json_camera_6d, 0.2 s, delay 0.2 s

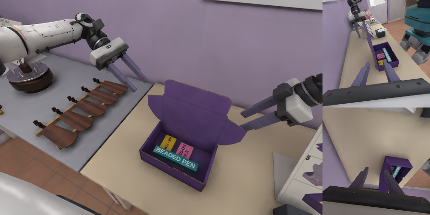R 274 44 495, -44 44 78, -48 63 -62, 60. L -80 -85 536, 69 72 13, -56 63 -53, 50. Base. Camera 567, 0 -70 -71
{"right": {"position": [0.274, 0.044, 0.495], "rotation": [0.763, 0.643, 0.065, -0.476, 0.626, -0.618], "gripper": 0.060}, "left": {"position": [-0.080, -0.085, 0.536], "rotation": [0.463, -0.292, -0.837, -0.561, 0.635, -0.531], "gripper": 0.050}, "base": [0.000, 0.000, 0.000]}

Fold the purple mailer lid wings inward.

{"right": {"position": [0.271, 0.048, 0.501], "rotation": [0.763, 0.644, 0.065, -0.476, 0.626, -0.617], "gripper": 0.060}, "left": {"position": [-0.063, -0.080, 0.543], "rotation": [0.502, -0.372, -0.781, -0.484, 0.627, -0.611], "gripper": 0.050}, "base": [0.000, 0.000, 0.000]}
